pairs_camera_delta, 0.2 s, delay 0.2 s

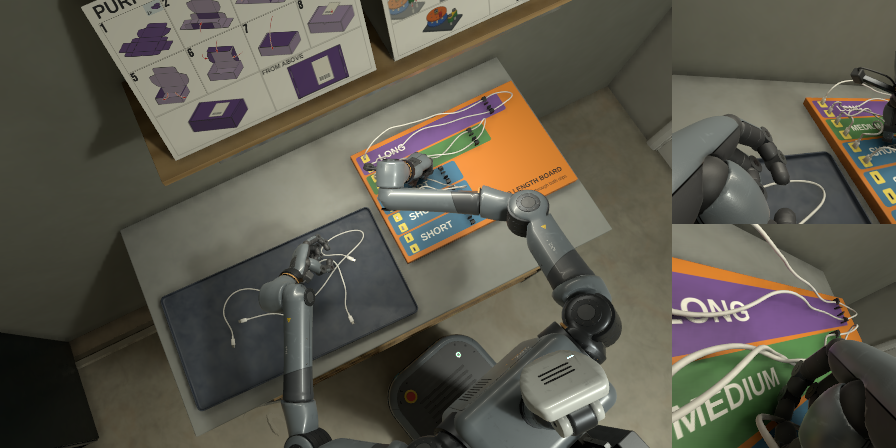R 244 -137 1578, 28 44 85, 58 -78 21, 0, tips 18 37 108, 24 51 109, 6 44 69, -13 40 62. L -16 84 1433, 79 2 62, 33 83 -45, 9, tips 17 -28 107, 26 -65 109, 6 -44 75, -13 -40 67. Base. Camera 1508, -5 -29 -96

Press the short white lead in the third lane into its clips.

R: position x=+1 y=-12 z=-33 rotation rx=+0.0 ry=-1.6 rz=-3.4 thumb thumb_x=+0 thumb_y=+5 thumb_z=-2 index index_x=-1 index_y=-5 index_z=-3 middle middle_x=+0 middle_y=+0 middle_z=-4 ring ring_x=+0 ring_y=+1 ring_z=-4 | L: position x=+0 y=+0 z=+0 thumb thumb_x=+0 thumb_y=+0 thumb_z=+0 index index_x=+0 index_y=+0 index_z=+0 middle middle_x=+0 middle_y=+0 middle_z=+0 ring ring_x=+0 ring_y=+0 ring_z=+0 | base forward=+0 left=+0 turn_left=+0.0
